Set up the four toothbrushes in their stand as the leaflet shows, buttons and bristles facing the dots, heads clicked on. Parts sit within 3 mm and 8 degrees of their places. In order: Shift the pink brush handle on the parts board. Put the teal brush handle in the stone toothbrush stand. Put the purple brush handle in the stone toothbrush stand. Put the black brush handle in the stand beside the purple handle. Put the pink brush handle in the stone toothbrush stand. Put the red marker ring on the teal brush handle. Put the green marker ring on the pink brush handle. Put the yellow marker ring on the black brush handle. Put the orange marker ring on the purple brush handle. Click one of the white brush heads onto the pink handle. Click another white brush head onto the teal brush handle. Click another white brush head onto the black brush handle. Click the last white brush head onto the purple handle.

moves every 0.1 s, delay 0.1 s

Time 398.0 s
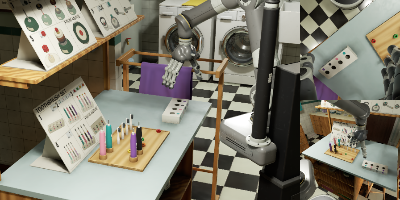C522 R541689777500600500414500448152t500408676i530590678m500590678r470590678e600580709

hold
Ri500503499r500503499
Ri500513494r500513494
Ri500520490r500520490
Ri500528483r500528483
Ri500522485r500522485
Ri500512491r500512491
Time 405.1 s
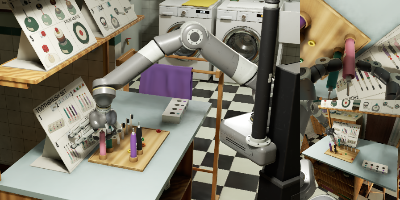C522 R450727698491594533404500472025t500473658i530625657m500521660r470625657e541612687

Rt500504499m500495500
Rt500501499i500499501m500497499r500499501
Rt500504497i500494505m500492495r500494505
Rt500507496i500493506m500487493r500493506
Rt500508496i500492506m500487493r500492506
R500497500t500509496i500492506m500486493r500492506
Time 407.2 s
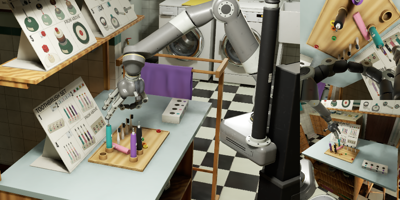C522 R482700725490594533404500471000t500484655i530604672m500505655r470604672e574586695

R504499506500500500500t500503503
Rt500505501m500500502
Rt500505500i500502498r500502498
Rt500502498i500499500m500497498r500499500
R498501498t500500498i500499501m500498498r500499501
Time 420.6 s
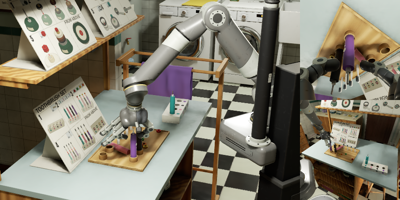C522 R482727694494594534402500482039t500468658i530622659m500530660r470622659e558595684

hold
hold
hold
Rt500505500i500502498m500496501r500503497
hold
Rt500505500m500495500
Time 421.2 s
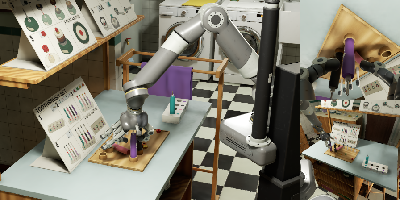C522 R482727694494594533402500482036t500470658i530622660m500529660r470622660e558595684

Rt500503500i500503497m500495500r500503497
Rt500503500m500495500
Rm500495500
Rt500503500m500495500
Rt500504500m500495500
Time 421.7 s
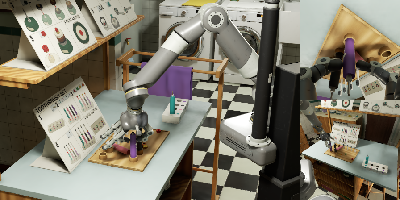C522 R482727694494594533402500482024t500474658i530621661m500521660r470621660e558595684

Rt500499500m500499500
Rt500502498i500503497m500495497r500502498
Rt500505496i500499501m500489494r500499501
Rt500509495i500495504m500486492r500495504
Rt500508496i500493505r500493506
R501496500t500509497i500492506m500486494r500492506
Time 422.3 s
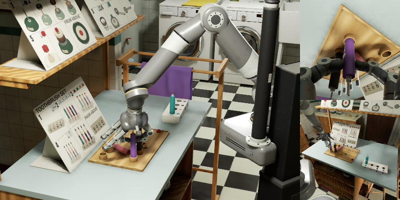C522 R482727694494594533402500482019t500476657i530617664m500518659r470617663e558595684

R500491500i500492505r500493505
R500486500i500492505
R501484501i500494504m500486493r500499501
R504482502t500508496i500493504
R510481505
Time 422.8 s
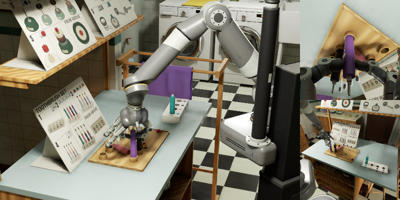C522 R483721694494594533402500482019t500476658i530606671m500518660r470607671e562592684

R520477511
R530473517i500497501
R535471521i500497501
R536474524i500497501
R534478530i500496502
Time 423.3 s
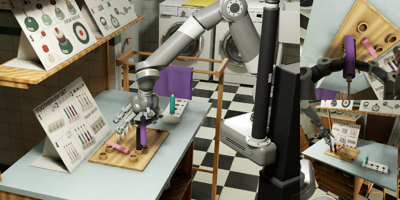C522 R497707702493594533402499481019t500476658i530599675m500518660r470608670e582581686

R532481536500499499500
R530483540
R527485542
R525488543
R524489544501500499500
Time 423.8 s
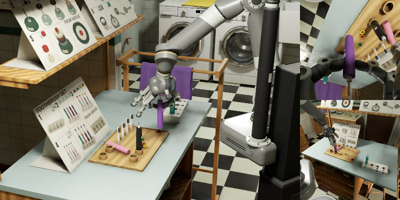C522 R514698723493594533402499480019t500476658i530595676m500518660r470608670e600576687

R522490545
R521491546
R520492546500499500500
R520492547
R519494548
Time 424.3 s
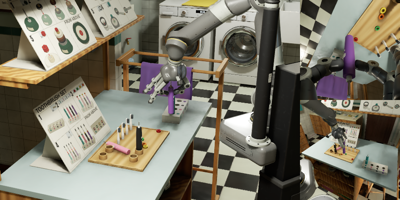C522 R526693748492594533402500479019t500476658i530595676m500518660r470608670e606575689

R518496548
R516499548501499500500
R515501549
R513503550
R511506550
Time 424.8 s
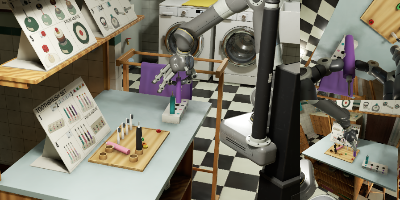C522 R536692778492594533403500478019t500476658i530595676m500518660r470608670e602577696

R510509550
R508511549501499500500
R507514548
R505515548
R503517548
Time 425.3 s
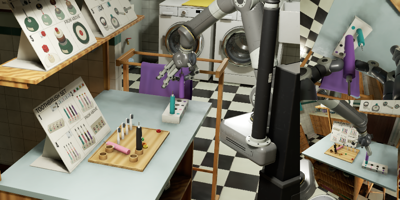C522 R540698803492594533403500477019t500476658i530595676m500518660r470608670e592583713

R502519547
R501521546500499500500
R499522545e486524535
R498523543e487525533
R497522539e490524531
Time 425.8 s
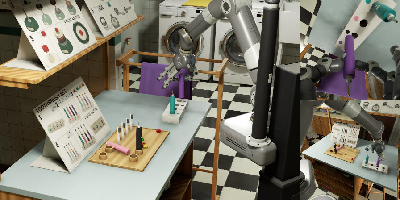C522 R541710829493594532403500476019t500476658i530595676m500518660r470608670e584596733

R498517529e494519523
R498511519
R498504508
hold
hold
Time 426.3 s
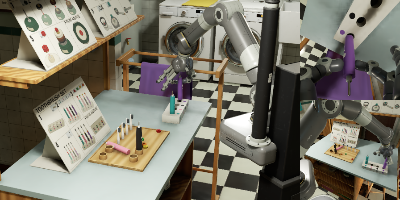C522 R540717841492594532403500476019t500476658i530595676m500518660r470608670e582602741

hold
hold
R499502500501499502500
R499504500501499503500
R500509500
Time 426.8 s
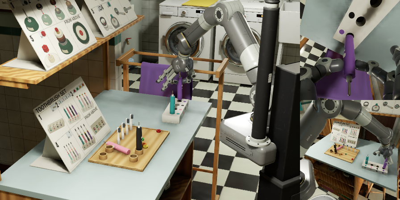C522 R540717841490594533403499475019t500476658i530595676m500518660r470608670e584602741

R499513500
R499517499
R500518499
R500515500
R500510500
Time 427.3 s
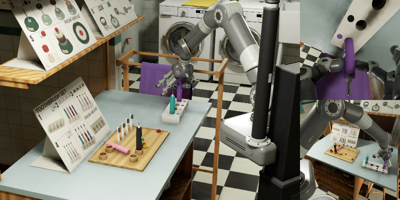C522 R540726841489594533403498475019t500476657i530595676m500518660r470608670e582605744

R500504500
hold
R500501500
hold
Rt500506498m500489495
Rt500502499m500496498
Rt500499500m500501500
Rt500498500m500502500
Rt500497500m500503500
Rt500496500m500504500
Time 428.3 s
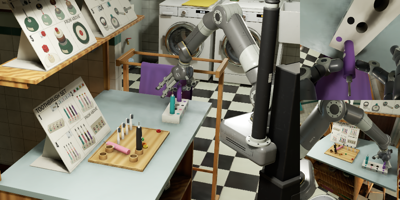C522 R540727841489594533403498475024t500474657i530595676m500521660r470608670e582606745

Rt500490502i500514492m500510500r500508494
Rt500492501i500522487m500508500
Rt500496500i500523485r500509493
Rt500500499i500515489r500509492
Ri500509493r500508493
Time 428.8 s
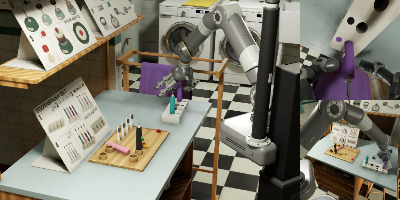C522 R540728841489594533403498475040t500467658i530618662m500530660r470618663e582606745

Rt500501500i500506495r500506495
R500499499r500504497
R501496491
R502492481
R498485468
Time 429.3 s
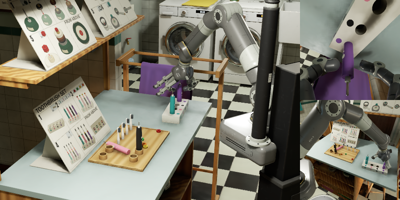C522 R540726837489594534403498475039t500467658i530624657m500530660r470625657e583603742

R493481459500501500500
R488479454
R485479453499502499500
R482480453
R479480454499502499500
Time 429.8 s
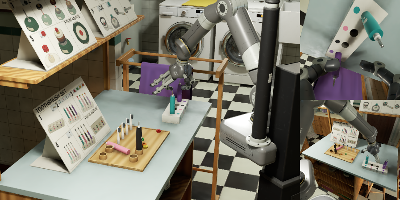C522 R533715812490594534403498477039t500468658i530624657m500530660r470625657e582590722

R478481455500502499500
R477482455500502499500
R476485454499502499500
R476488453499502499500
R476491453499502499500
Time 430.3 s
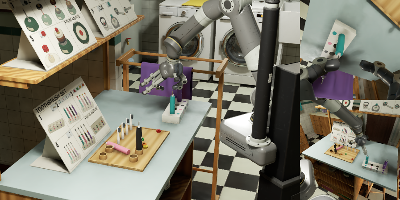C522 R520706787492594534402498481039t500468658i530624657m500530660r470625657e583584705

R477494452499502499500
R477497452500502499500
R477498452500502499500
R477500451e493500481
R477502451499502500500
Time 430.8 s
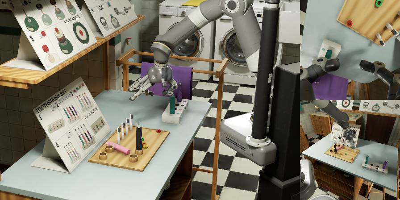C522 R507704760494594534401499485039t500468658i530624657m500530660r470625657e581583694

R477504451
R477505452500502500500
R478507452500502499500
R478507452
R478508453499501500500
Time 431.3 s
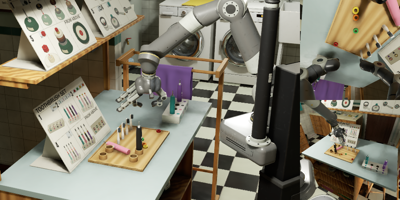C522 R494707733496594534401500488039t500468658i530624657m500530660r470625657e574585686

R480508456500502500500
R485507467500501500500
R490505478
R497502491
R500500498
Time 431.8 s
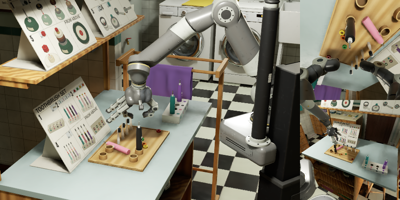C522 R487710717497594534400500490039t500468658i530624657m500530660r470625657e569588681

hold
hold
R500509497
R501519492
R502529487
R502534485
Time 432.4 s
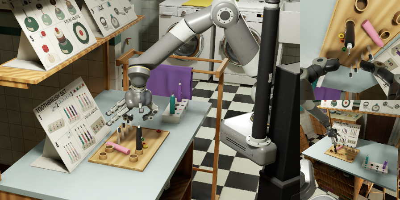C522 R488718714497594534400500490039t500468658i530624657m500530660r470625657e565590680

R502530487
R501521491
R501510496
hold
hold
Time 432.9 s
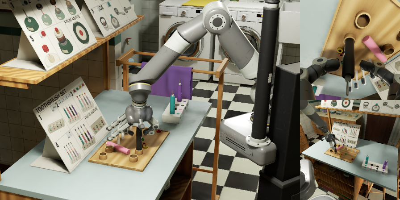C522 R488728710497594534400500490039t500468658i530624657m500530660r470625657e560593678

hold
hold
Rt500505500m500495500
hold
Rt500505500m500495500
Rt500503500m500495500
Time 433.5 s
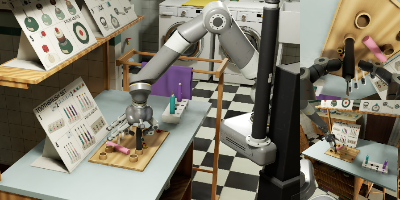C522 R488727710496594534401500490031t500472658i530624657m500525660r470625657e560593678

Rt500503500m500495500
Rm500495500
Rt500503500m500495500
Rt500504500m500495500
Rt500501499m500497498
Rt500504498i500495504m500493496r500497503
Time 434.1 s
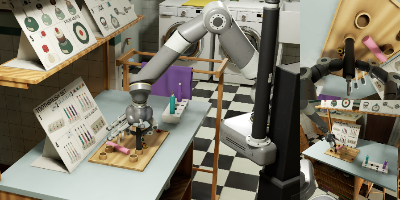C522 R488727710496594534401500490022t500475658i530624657m500520661r470625657e561593678

Rt500507496i500493506m500488493r500493506
Rt500508496i500492506m500487493r500491508
R500497500t500509496i500492506m500486493r500492506
R500493500i500492506r500492506
R500489500i500492505r500493505
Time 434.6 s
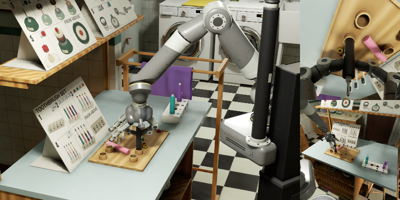C522 R488726710496594534401500490019t500476657i530614666m500518659r470611668e561593678

R500485500i500492505
R501485504i500492505
R503488511i500492505r500501499
R506491523i500492505
R509490537i500492504
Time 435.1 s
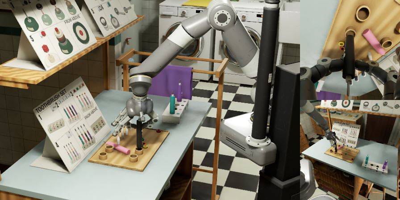C522 R489719715496594534401500490019t500476657i530601673m500518659r470604673e566590680

R511490545
R512491548
R512491549i500497501
R512492549500499500500e506498514
R513492549
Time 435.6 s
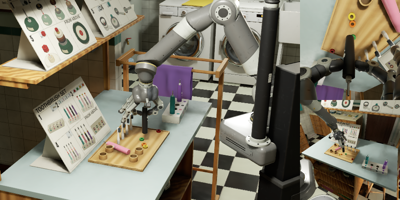C522 R496715741496594534401500489019t500476657i530595676m500518659r470603674e570587690

R513492548
R513492549
R513493549501499500500
R513494548
R513493548500499500500
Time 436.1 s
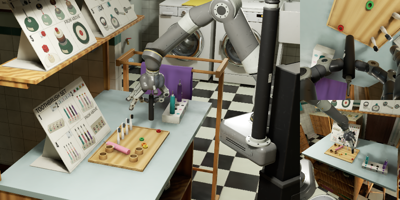C522 R503711768496594534401500488019t500476657i530594676m500518659r470603674e572588700

R514494549
R516495549
R517497548501499500500
R519498547
R521501546500499501500
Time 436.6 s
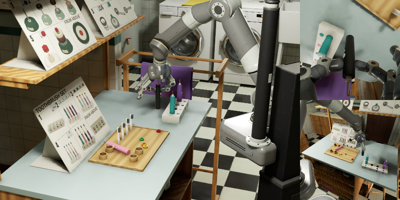C522 R512709795496594534401501486019t500476657i530594676m500518659r470603674e574590712

R524503545
R527506543
R528508541501499500500
R529511538
R530512534
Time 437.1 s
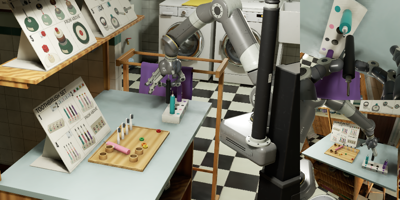C522 R527713819495594534401500485019t500476657i530594676m500518659r470603674e577595726

R526511527
R519508519
R511505510
R505502503
hold
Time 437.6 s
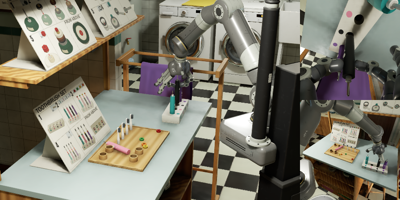C522 R536717828495594534401500485019t500476657i530594676m500518659r470603674e580597733

hold
hold
R500503499500499500500
R499507498500498500500
R499511499
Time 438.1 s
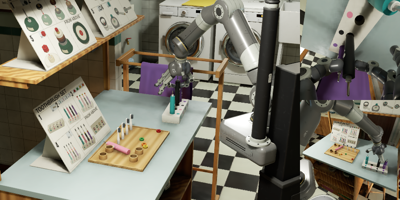C522 R536718827494594534401500483019t500476657i530594676m500518659r470603674e580598733

R500513500
R501515500
R500516500
R500514500
R500509500
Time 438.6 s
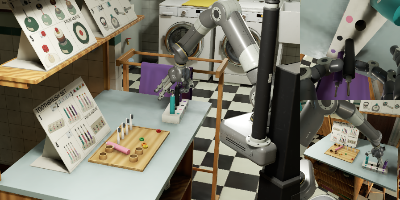C522 R536727827494594534401500483019t500476657i530594676m500518659r470603674e578601736

R501504500
hold
R500501499
hold
R500501500t500507497m500489496r500504498
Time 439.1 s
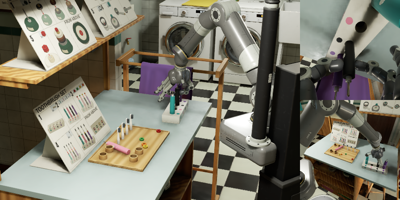C522 R536728827494594534401500483019t500476657i530594676m500518659r470603674e578601736

Rt500502499m500496499r500502499
Rt500499500m500501500r500499500
Rt500498500m500502500r500498501
Rt500497500m500503500
Rt500495501m500504500r500497502
Rt500491502i500514493m500510500r500511493
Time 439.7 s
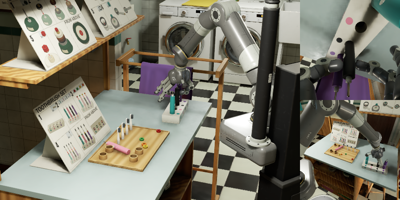C522 R536728827494594534401500483025t500473657i530594676m500521660r470603673e578601736

Rt500493501i500517491m500508500r500516489
Rt500497500i500517490r500514490
Rt500500499i500516489
Ri500513490r500507494
Rt500501500i500510492r500508493
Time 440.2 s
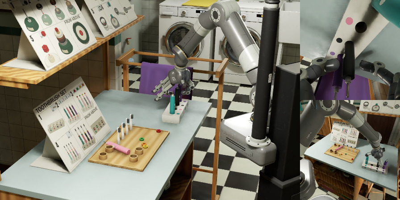C522 R536728827494594534401500483039t500467658i530616664m500530660r470617664e578601736

Ri500506495
hold
hold
R501493495499501500500t500501500m500498500
R501485488499503500500t500504499i500496503m500494498r500497503
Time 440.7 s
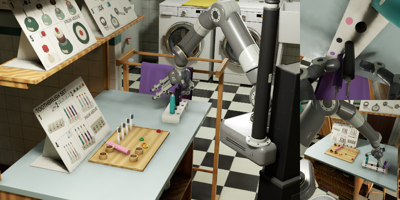C522 R536728827494594534401500483039t500468658i530625657m500530660r470624657e578600736

R500476478498506500500t500502500i500500501m500498500r500499500
R498470470498509500500t500504499i500496503m500494498r500496503
R495469464497512501500t500500501i500503498m500502501r500502498
R491471461495515501500r500503497
R488477462495517501500r500507494e495489472
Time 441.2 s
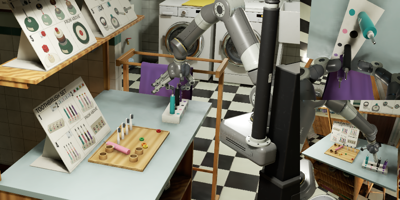C522 R535713812498595531400498500032t500471658i530624658m500526659r470619662e580591721

R486484463495518501500t500499500
R483489464495518501500
R483492467495518502500
R482496469495518502500
R482499470495518502500
